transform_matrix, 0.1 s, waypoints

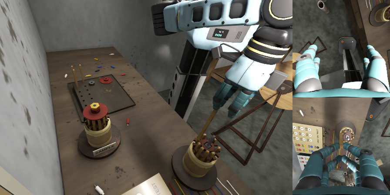R 582 -228 1169, -1 0 -100, -57 82 0, 4, tips 19 -10 130, 19 11 131, -19 7 130, -19 -4 130. L 422 151 1259, 1 0 -100, 0 -100 0, 112, tips 19 66 131, 19 -66 131, -19 -66 131, -19 66 131. Base. Camera 819 -469 1390, -76 13 -63, 7 99 11
right matrix: -0.822 -0.570 -0.006 0.582 -0.570 0.822 -0.003 -0.228 0.007 0.001 -1.000 1.169; gripper: 0.004; thumb: 0.019 -0.010 0.130; index: 0.019 0.011 0.131; middle: -0.019 0.007 0.130; ring: -0.019 -0.004 0.130
left matrix: 1.000 0.000 0.005 0.422 0.000 -1.000 -0.001 0.151 0.005 0.001 -1.000 1.259; gripper: 0.112; thumb: 0.019 0.066 0.131; index: 0.019 -0.066 0.131; middle: -0.019 -0.066 0.131; ring: -0.019 0.066 0.131
base: 0.000 0.000 0.000

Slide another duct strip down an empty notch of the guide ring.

right matrix: -0.825 -0.565 0.003 0.602 -0.565 0.825 -0.002 -0.190 -0.001 -0.003 -1.000 1.173; gripper: 0.000; thumb: 0.019 0.004 0.124; index: 0.019 -0.011 0.119; middle: -0.019 -0.013 0.119; ring: -0.019 0.017 0.118
left matrix: 1.000 0.000 -0.001 0.421 0.000 -1.000 0.001 0.150 -0.001 -0.001 -1.000 1.259
base: 0.000 -0.001 0.000
